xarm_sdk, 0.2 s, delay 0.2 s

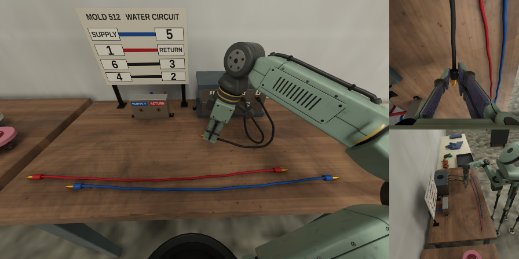R 593 -71 97, 7 22 -97, -95 32 0, 16. Base. Head -2 40. Camera 241 -3 417, 76 -3 -64, -4 -100 0
arm.set_servo_cartesian([592.7, -71.4, 96.8, -179.9, 13.4, -108.4])
arm.set_gripper_position(116)
base.move(0.0, 0.0, 0.0)
head.move(-2.1, 40.1)

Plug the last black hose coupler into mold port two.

arm.set_servo_cartesian([627.8, -94.2, 109.8, -179.9, 13.3, -126.4])
arm.set_gripper_position(0)
